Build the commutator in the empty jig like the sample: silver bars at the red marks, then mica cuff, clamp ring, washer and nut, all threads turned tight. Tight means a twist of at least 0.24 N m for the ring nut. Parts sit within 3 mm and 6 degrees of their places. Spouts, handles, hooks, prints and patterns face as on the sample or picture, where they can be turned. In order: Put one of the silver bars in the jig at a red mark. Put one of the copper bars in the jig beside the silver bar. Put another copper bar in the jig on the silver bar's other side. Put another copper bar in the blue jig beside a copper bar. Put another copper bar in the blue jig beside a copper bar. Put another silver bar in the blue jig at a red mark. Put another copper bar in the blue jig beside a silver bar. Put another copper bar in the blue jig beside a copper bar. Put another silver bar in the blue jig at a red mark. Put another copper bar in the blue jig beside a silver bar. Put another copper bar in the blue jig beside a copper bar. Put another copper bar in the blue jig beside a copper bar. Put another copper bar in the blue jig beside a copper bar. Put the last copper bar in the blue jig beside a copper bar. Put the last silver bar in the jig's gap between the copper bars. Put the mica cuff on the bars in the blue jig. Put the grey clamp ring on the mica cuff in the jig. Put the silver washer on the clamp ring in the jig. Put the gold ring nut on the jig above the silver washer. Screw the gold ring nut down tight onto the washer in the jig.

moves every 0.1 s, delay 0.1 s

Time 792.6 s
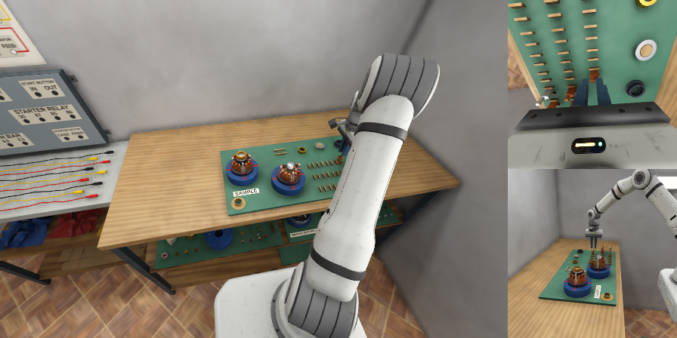C548 R593652410500600501482499598015e560544337

R498510500
R499513499
R500510499
R500506500
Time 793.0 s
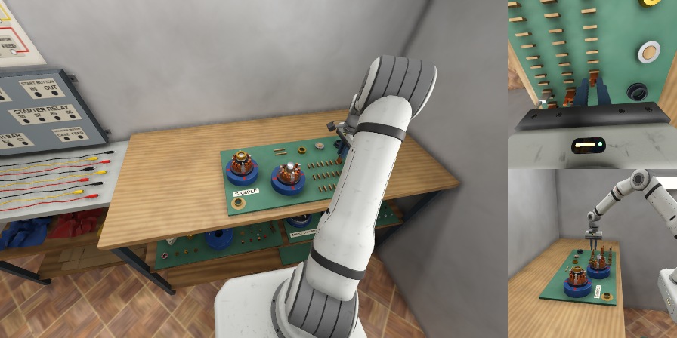C548 R593655410500600501482499598015e560545338

hold
hold
hold
R500499499500500500486
hold
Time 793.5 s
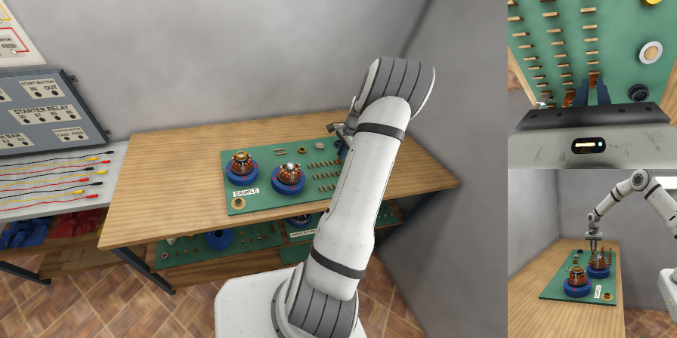C548 R593657410500600501482499598015e561546339

hold
R500500500
R500499500
R500494500
R500486500500501500500
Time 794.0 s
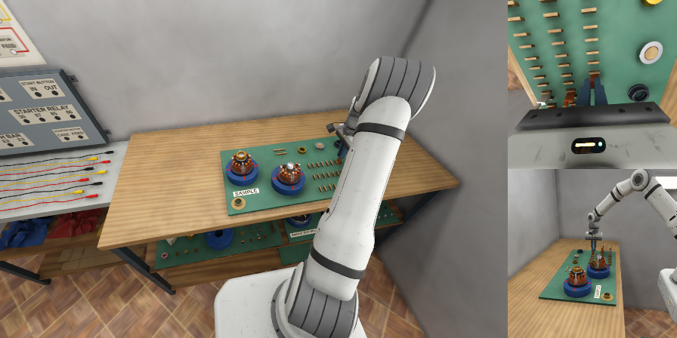C548 R593657410500600501482499598007e561546339

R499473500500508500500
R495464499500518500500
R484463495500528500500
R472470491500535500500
